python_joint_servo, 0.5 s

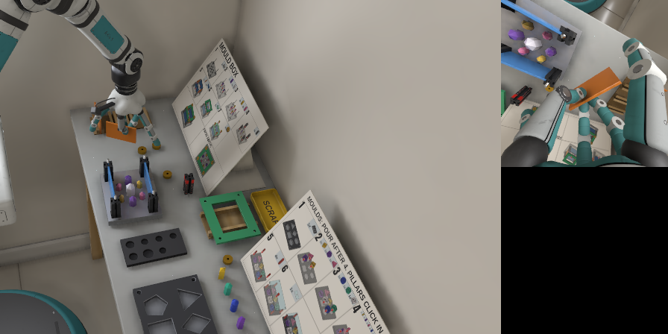R joints -31 36 110 0 34 -28, 489 256 146, 0 0 -100, 52 86 1, 2, tips 0 -8 146, 89 -29 145, 5 7 147, -6 7 146, -100 -32 140. Torso joints 780. Base. Camera 204 -952 1335, 36 60 -72, 92 -36 15
arm.servo_j([-0.536, 0.620, 1.925, 0.005, 0.588, -0.495])
arm.gripper.move(0.002)
arm.move_thumb(0.000, -0.008, 0.146)
arm.move_index(0.089, -0.029, 0.145)
arm.move_middle(0.005, 0.007, 0.147)
arm.move_ring(-0.006, 0.007, 0.146)
arm.move_little(-0.100, -0.032, 0.140)
torso.move(0.780)
base.move(0.000, 0.000, 0.000)

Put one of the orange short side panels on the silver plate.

arm.servo_j([-0.407, 0.561, 2.034, 0.001, 0.543, -1.082])
arm.gripper.move(0.000)
arm.move_thumb(0.000, 0.007, 0.136)
arm.move_middle(-0.006, -0.007, 0.136)
arm.move_ring(0.003, -0.004, 0.137)
arm.move_little(-0.100, -0.033, 0.140)
